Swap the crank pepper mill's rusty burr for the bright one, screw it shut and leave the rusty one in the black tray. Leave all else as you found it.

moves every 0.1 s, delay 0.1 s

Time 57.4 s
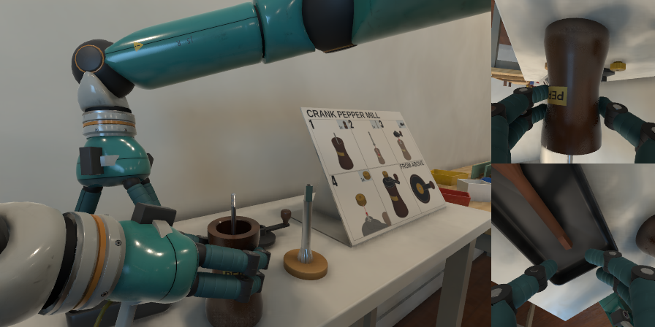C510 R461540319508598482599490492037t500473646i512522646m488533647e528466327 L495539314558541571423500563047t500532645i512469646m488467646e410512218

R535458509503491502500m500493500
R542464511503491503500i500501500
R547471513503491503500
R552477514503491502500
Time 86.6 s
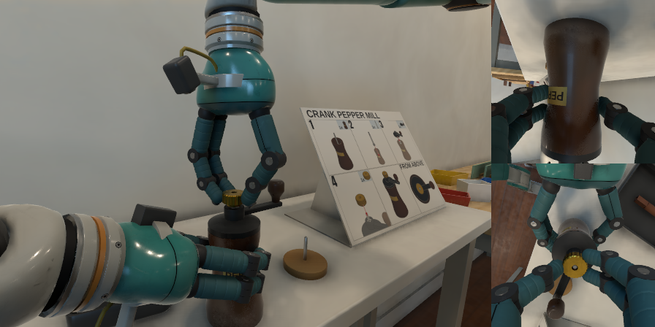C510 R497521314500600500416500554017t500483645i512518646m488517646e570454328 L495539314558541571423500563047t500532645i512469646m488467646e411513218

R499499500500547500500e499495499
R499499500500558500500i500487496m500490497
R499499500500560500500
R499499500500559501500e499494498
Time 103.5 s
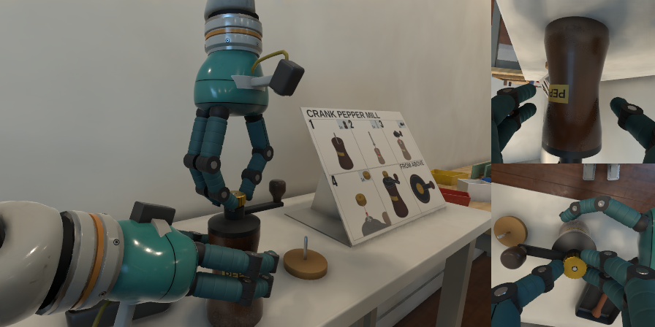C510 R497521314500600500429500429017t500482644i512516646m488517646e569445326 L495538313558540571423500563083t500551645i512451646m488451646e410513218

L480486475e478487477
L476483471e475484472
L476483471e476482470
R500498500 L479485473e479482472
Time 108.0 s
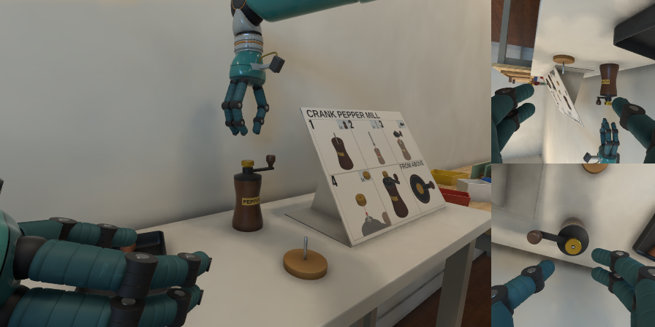C510 R502504377500600500436500423039t500471645i512528646m488528647e558449328 L480527294558541571423500563085t500552645i512450647m488450646e395501199

hold
hold
hold
hold
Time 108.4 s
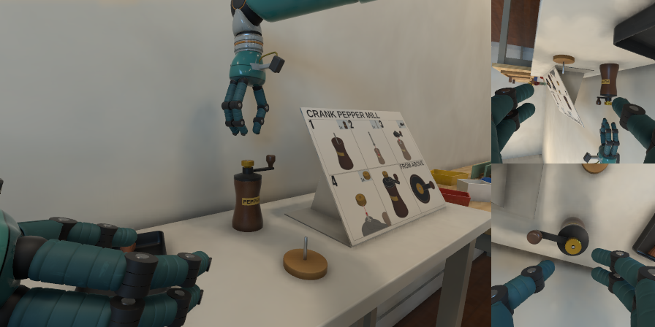C510 R502504377500600500436500423039t500471645i512528646m488528647e558449328 L480527294558541571423500563085t500552645i512450647m488450646e395501199

done
